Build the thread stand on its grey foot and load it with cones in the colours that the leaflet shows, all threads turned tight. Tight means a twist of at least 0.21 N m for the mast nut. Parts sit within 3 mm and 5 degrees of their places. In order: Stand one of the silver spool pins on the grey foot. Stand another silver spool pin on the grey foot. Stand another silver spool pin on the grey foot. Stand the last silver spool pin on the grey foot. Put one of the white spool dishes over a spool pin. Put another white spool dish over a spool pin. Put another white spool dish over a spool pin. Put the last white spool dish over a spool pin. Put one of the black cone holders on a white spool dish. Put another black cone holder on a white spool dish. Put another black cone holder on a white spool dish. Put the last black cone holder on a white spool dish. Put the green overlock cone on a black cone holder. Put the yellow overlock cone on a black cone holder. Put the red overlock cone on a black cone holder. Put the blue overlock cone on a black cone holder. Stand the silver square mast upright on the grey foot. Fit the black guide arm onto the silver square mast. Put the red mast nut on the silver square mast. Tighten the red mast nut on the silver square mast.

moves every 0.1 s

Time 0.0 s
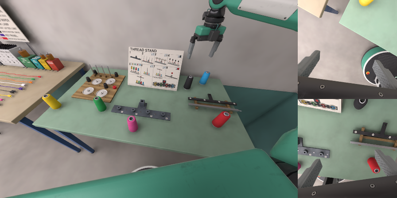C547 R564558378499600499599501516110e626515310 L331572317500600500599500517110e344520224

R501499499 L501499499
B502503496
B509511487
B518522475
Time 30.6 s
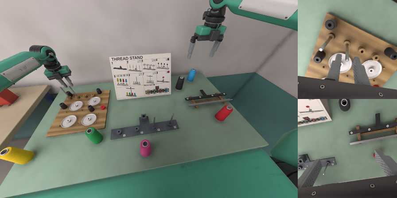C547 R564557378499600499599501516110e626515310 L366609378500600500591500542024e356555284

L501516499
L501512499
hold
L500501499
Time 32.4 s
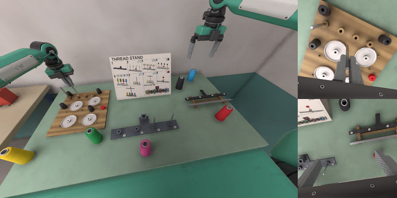C547 R564557378499600499599501516110e626515309 L378602371499600500592501540007e354552281

L548491474500503499500
L549493473499503499500
L549495473499503500500
L550496472499503500500e503495504
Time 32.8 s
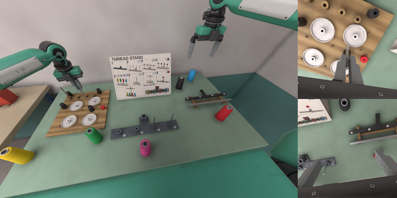C547 R564558378499600499599501516110e626515310 L395600362499600500593500536007e353551279

L549496472500504500500
L549497473500504499500
L549498473500503499500
L549499473499503499500
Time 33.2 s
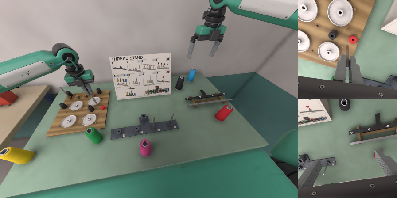C547 R564557378499600499599501516110e626515310 L418598350499600501595501531007e354550282

L549499473499503500500
L549500472499503500500
L548500473500503500500e516496520
L549501473500503499500e519496522
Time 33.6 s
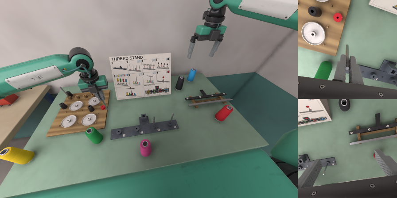C547 R564557378499600499599501516110e626515310 L438599339499600500596501527007e360549289

L548501473500503500500
L548503472499503500500
R500499499 L548503473500503500500
L547505473500503499500
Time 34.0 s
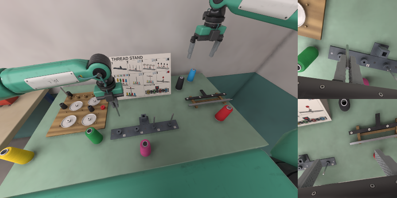C547 R564558378499600499599501516110e626515310 L459600328498600500597502523007e371548300

L547507473500504499500
L545510474e537502526
L539513477500503500500e536504523
L526516485e524507515
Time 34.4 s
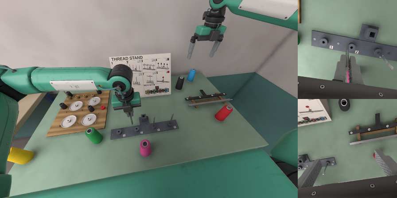C547 R564558378499600499599501516110e626515310 L477604318498600500598502518007e385549311

L513518492
L503512496
hold
hold
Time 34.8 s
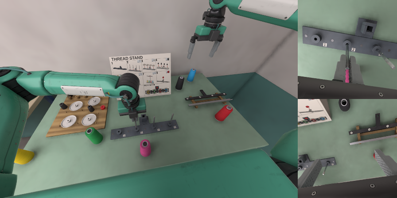C547 R564558378499600499599501516110e626515310 L481609316499600500598501518007e389551313

hold
hold
hold
hold
L498499499
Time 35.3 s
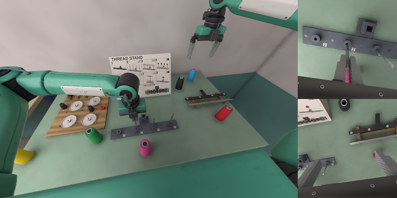C547 R564558378499600499599501516110e626515310 L481609316499600500598501518007e389551313

hold
hold
hold
L500504499
L499509498
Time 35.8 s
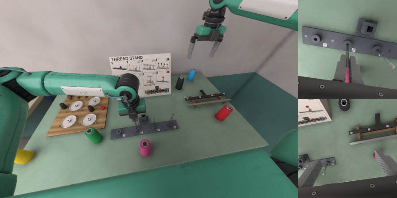C547 R564558378499600499599501516110e626515310 L480611316499600500598501518007e388552313

L499511498
L499511498
L499511499
L499509499
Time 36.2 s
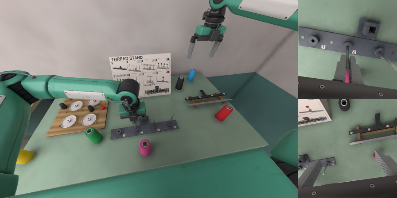C547 R564558378499600499599501516110e626515310 L480615316499600500598501517007e388555313

L499505499
hold
hold
L499499499
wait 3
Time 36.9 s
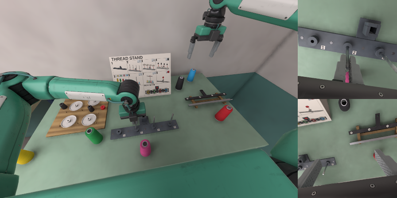C547 R564558378499600499599501516110e626515310 L480616316499600500598501517007e388556313

L499499499500500500517
hold
hold
hold
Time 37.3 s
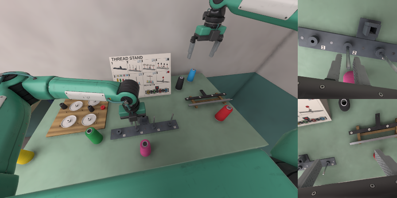C547 R564558378499600499599501516110e626515310 L480616316499600500598501517024e388556313

L500495499
L500485499501500500500
L498472499
L493461501500498500500
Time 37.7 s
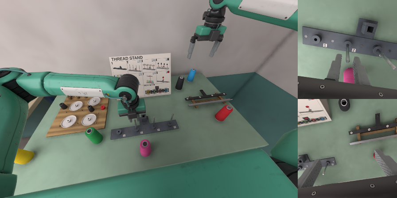C547 R564558378499600499599501516110e626515309 L480610316499600501598501518024e388552313

L484459506500497500500
L470464513500496500500
L459472518500495499500
L453480520500494499500
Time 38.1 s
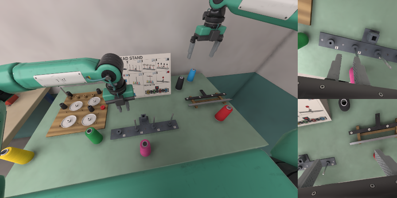C547 R564558378499600499599501516110e626515310 L467594322500600501597500524024e378545306

L451485521500494500500e465496471
L451489522500494501500e469497472
L451492523500495501500
L450494523500495500500
